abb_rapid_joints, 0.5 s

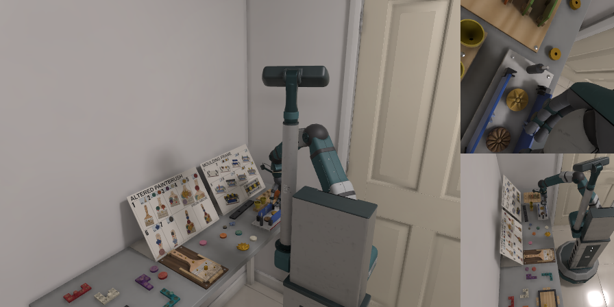R joints -59 33 95 66 78, 274 425 98, -66 4 -75, 68 -38 -62, 19, tips 15 30 124, 23 64 125, 6 64 125. Torso joints 614. Base. Camera -976 -302 870, 74 59 -33, 62 -79 -3
MoveAbsJ [-58.9,32.5,94.6,65.8,77.7], vmax, fine, tool0;
g_MoveTo 18.7;
Set_thumb [15.4,29.9,124.2];
Set_index [23.4,63.5,125.0];
Set_middle [6.1,63.7,125.0];
Set_torso [613.5];
Set_base [0.0,0.0,0.0];

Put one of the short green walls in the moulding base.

MoveAbsJ [-60.1,25.5,103.2,46.4,41.9], vmax, fine, tool0;
g_MoveTo 18.2;
Set_thumb [15.5,29.8,124.2];
Set_index [23.1,63.9,125.0];
Set_middle [6.1,63.8,125.0];
